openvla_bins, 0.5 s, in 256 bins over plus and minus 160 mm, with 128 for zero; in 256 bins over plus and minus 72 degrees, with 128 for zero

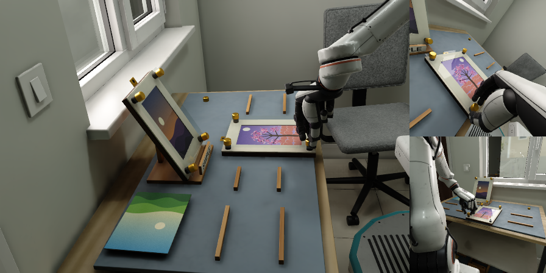R 295 3 1136, 11 89 45, -11 -44 89, 26, tips 22 42 176, 33 90 178, 9 90 178, -14 57 94, -31 56 84. Base. Camera 632, -10 -88 -47

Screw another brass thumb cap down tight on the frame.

129 127 129 118 47 86 50 128 128 128 128 128 128 128 128 128 128 128 128 129 127 128 128 128 128
